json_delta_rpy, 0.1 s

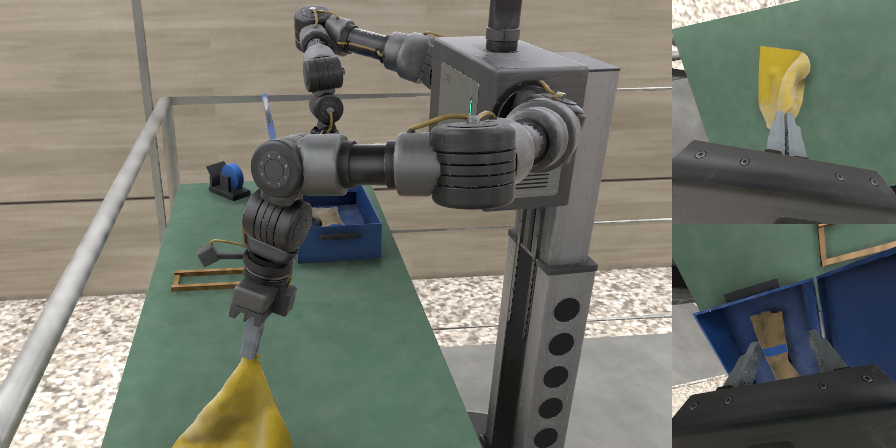R 366 -274 169, 6 6 -100, 100 -8 6, 67. L 589 442 216, 23 -1 -97, -45 -89 -9, 2. Base. Camera 615 1271 786, -16 -90 -41, -98 18 0

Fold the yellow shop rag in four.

{"right": {"position": {"x": 1.2, "y": 16.5, "z": 1.2}, "rotation": {"roll": 0.7, "pitch": 0.2, "yaw": 0.0}, "grip": 0.66}, "left": {"position": {"x": -5.5, "y": -5.3, "z": 11.0}, "rotation": {"roll": 0.8, "pitch": -0.7, "yaw": -3.0}, "grip": 0.00}}
